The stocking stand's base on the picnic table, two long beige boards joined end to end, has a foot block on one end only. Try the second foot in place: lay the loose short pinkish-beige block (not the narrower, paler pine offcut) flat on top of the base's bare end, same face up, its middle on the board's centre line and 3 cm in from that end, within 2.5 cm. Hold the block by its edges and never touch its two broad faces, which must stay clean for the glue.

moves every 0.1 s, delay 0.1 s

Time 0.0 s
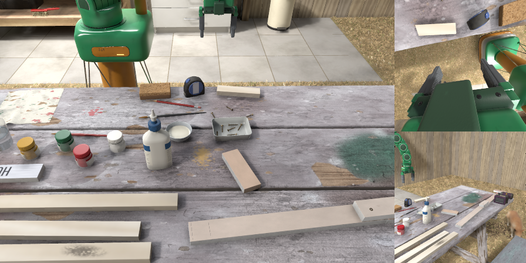C543 R515613497499600500400499500094e477497525

hold
R500501496
R500502490499499500500
R501504479497498499500
R502506466495497499500
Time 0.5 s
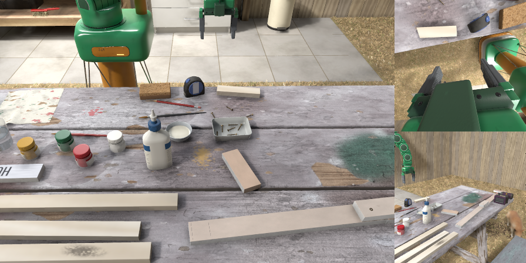C543 R515614494499600499400499499094e477498523

R503508457494496499500
R504510451492496498500
R504512448491495498500
R503513448491495498500
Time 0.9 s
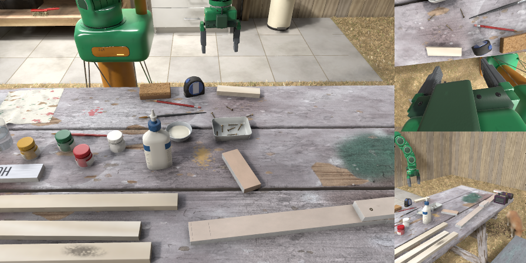C543 R516618475501599489400501493094e479502515

R503513449492495498500
R503514449491495498500
R503516449491495498500
R503517449491495498500
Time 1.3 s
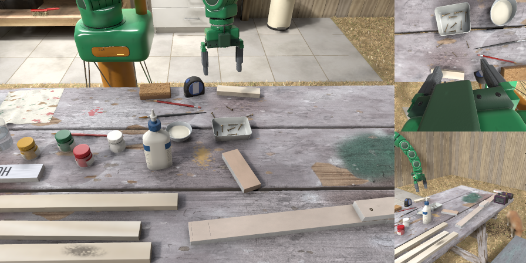C543 R517624452504598478401501485094e480510503

R505516449490494497500
R504517450491494497500
R504518451491495498500
R504518451491495498500
